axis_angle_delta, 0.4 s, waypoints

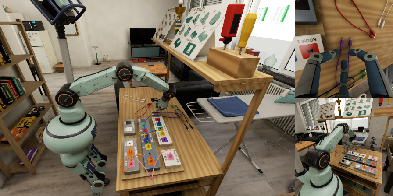R 601 120 915, -20 43 -88, 60 76 24, 29, tips 0 -22 147, 19 11 147, -20 11 147. Base. Camera 351 -819 1580, 14 85 -50, 99 -16 0

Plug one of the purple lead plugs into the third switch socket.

position: -2.6 3.6 -7.0; rotation: 0.02 0.04 1.00 3.5; gripper: 3.0; thumb: 0.0 0.1 0.0; index: 0.0 0.1 0.0; middle: 0.0 0.0 0.0
base: 0.0 0.0 0.0
